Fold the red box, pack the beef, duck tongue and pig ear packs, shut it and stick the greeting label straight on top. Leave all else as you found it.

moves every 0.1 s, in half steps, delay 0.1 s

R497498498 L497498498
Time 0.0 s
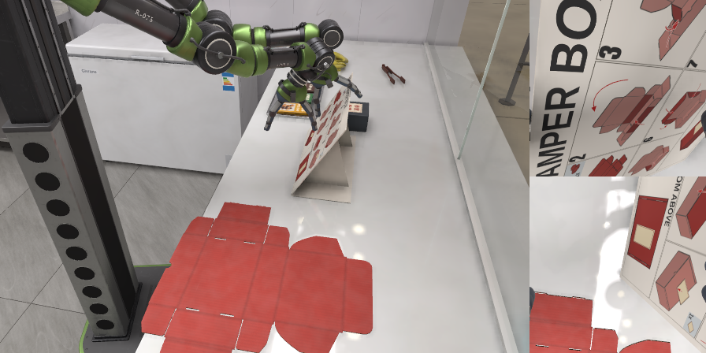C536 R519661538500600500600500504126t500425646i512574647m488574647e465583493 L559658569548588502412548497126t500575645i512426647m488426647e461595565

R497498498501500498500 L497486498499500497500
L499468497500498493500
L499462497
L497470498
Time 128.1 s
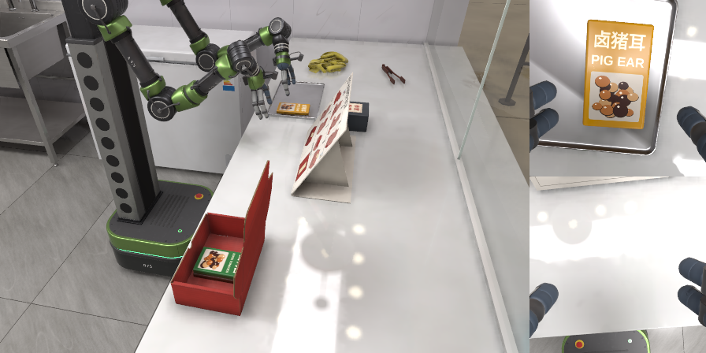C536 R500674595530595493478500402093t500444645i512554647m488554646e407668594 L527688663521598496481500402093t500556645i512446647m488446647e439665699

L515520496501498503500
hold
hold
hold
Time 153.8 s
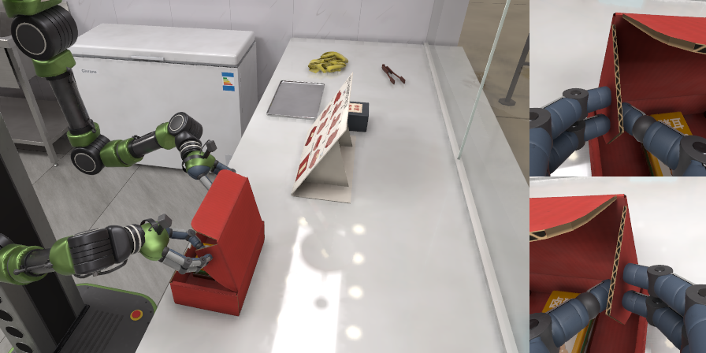C536 R462671411589545505503506400001t500493643i512512646m488509645e334676417 L475671467576545453451493413000t500505643i512488646m488488644e360676525

R458562508499488477500t500507497 L462564510490514479500
R464564507500490476500 L467566509489512478500t500492496m500502499
R474556506499490477500m500497499 L476560508491510482500
R482546505500492483500 L482550505493508486500
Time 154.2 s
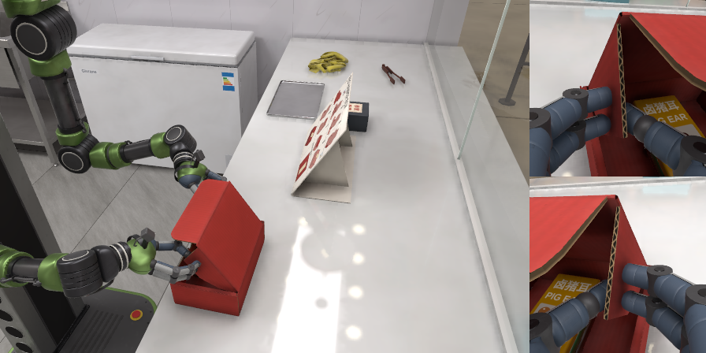C536 R455679412594533511510505401001t500492643i512511645m488509645e325676421 L468680469577533446444495417000t500506643i512489646m488488644e350676527

R491530503 L491534503
R496518502
hold
hold
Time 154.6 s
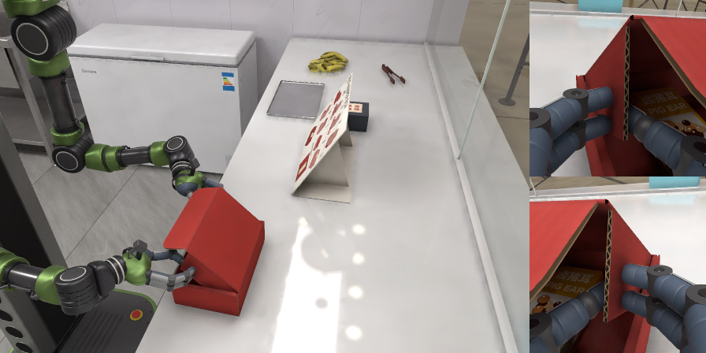C536 R453683413595527513513504401001t500492643i512511645m488509645e323676422 L467684469578527443442496419000t500506643i512489646m488488644e348676527

L501506496502500501500
hold
Rt500508496i500492498
hold
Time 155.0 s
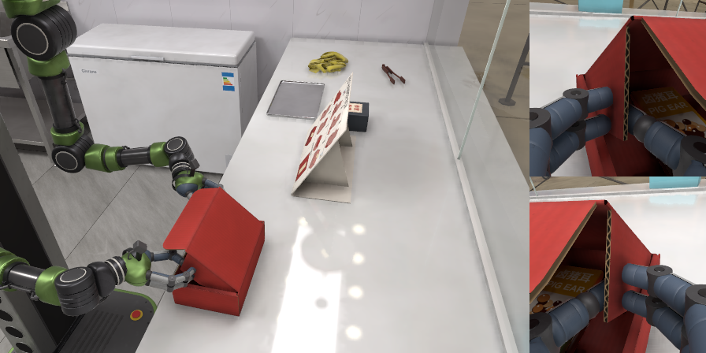C536 R453683413595527513513504401001t500492643i512511645m488509645e323676422 L467684469578526443442496418000t500506643i512489646m488488644e348676527

R501504503 L499506497t500491495i500511497m500501500
R499510502 L499514497
R498518503 L497520498502502501500t500493497i500508498m500501500
R498518503 L498520499t500498499i500503499m500501500
Lt500501500i500499500m500499500
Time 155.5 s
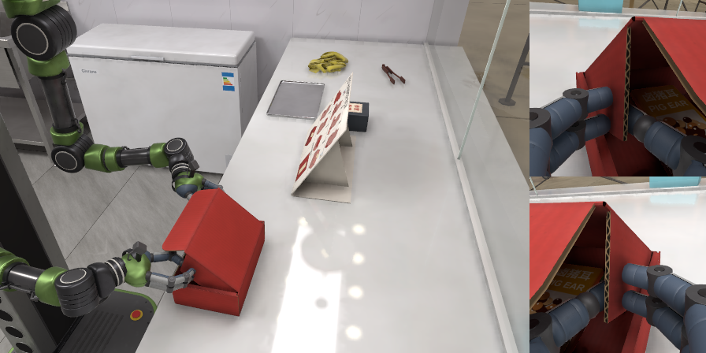C536 R453685413595527513513504401001t500492643i512511645m488510645e323676422 L466686469578526443442496419001t500506643i512488646m488488645e348676527

L503510499t500502500i500498500m500498500
L502506501t500503500i500497500m500496500
L486500507t500504500i500497500m500495500
L467494514t500510501i500494500m500493501
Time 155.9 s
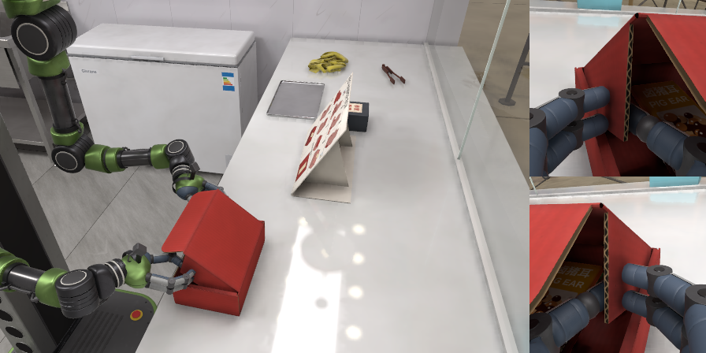C536 R453685413595527513513504401001t500492643i512511645m488510645e323676422 L466687469577527443441496419007t500509643i512485646m488485645e348676527

L448490523t500510501i500494500
L443486534501498503500t500509502i500496501m500498502
L459484557504496508500
L483480578507492514500t500507501i500496501m500496501
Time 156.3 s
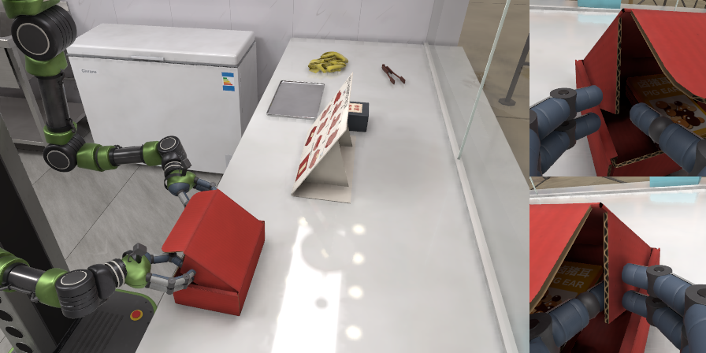C536 R453685413595527513513504401001t500493643i512511646m488510645e323676422 L458685474577529444442496419023t500520645i512480647m488480646e340674527

L503476592509490518500t500514500i500488500m500487500
L514466589511488520500t500521500i500480500m500479500
L513436559519490515500t500520500i500480500m500480500
Rt500509495i500493498 L510402524524494511500
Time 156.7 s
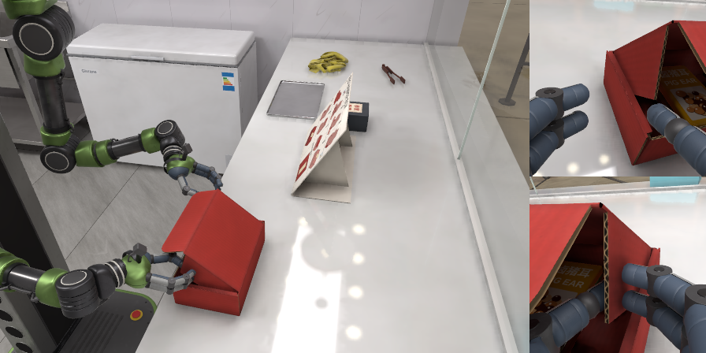C536 R453685413595527514513504401000t500492643i512510645m488510645e323676422 L459680487577539450447495415058t500539646i512463647m488463647e341675524

L505378489528498505500
L501374467533502498500
Rm500495498 L490398443538514490500
L482426427541526482500m500499500
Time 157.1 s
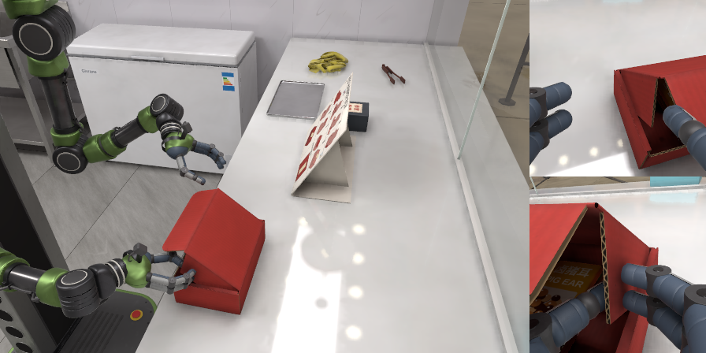C536 R453686413595527514513504401000t500493643i512510646m488510645e323676422 L460662484576548456446510416071t500545646i512457647m488457647e352676526

L475454413546538475500
L472468406548546472500
L468478401549550470500
L468482401546550471500
